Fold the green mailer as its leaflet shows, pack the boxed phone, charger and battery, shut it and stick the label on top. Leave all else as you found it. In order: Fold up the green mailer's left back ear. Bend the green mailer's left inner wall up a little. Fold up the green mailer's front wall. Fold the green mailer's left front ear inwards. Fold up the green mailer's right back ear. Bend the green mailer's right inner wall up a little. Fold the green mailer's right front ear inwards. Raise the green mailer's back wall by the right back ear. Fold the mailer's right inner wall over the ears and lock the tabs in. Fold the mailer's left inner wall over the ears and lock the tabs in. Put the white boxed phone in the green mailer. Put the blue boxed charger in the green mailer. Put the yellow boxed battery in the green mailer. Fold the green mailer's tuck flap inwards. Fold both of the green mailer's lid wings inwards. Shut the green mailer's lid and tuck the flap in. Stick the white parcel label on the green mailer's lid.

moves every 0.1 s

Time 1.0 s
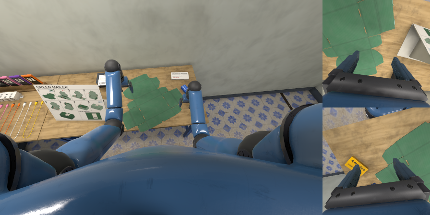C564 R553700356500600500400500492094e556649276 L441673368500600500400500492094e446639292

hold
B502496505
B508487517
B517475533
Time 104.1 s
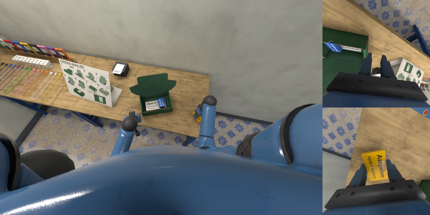C564 R576709339500600500406500465055e558651260 L458690331489583554402500481027e442648222

R468465508500501500500
R456471512499502500500
R449478514499503500500
R446484515500503501500
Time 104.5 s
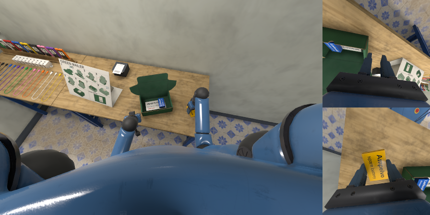C564 R558696343501600500405501468055e557651265 L458690331489583554402500481027e442648223

R445488515500503501500
R444491515500504501500
R443494515500504501500
R444496515500504501500
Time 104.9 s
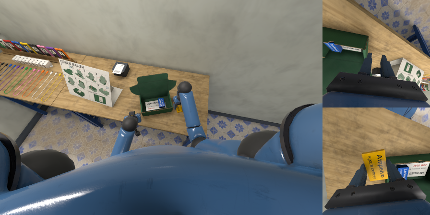C564 R534692350501600500404500473055e552649274 L458690331489583554402500481027e442648222

R443498515500504501500
R443500516500503501500
R443501516500503500500
R444503515500503500500
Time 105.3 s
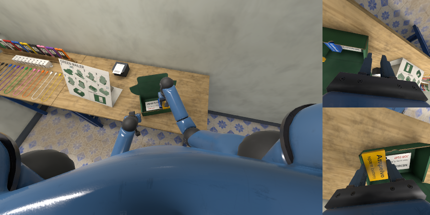C564 R509692356501600499402501478055e542645285 L458690331489583554402500481027e442648222

R444505515501503501500
R446507515501503501500
R456510512
R469512508
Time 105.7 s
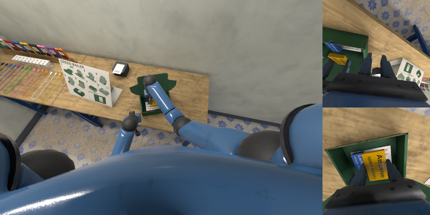C564 R486695362501600500402501482055e530637296 L459690331489583554402500481027e443648222

R485508504
hold
R501500500
hold
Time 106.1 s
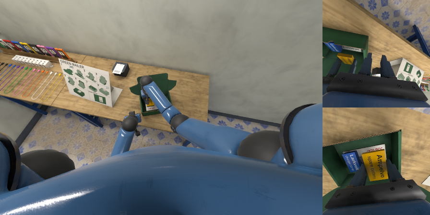C564 R482697363500600500402500482055e527636297 L458690331489583554402500481027e442648222

R500501500
R499509501
R499517502
R500519502
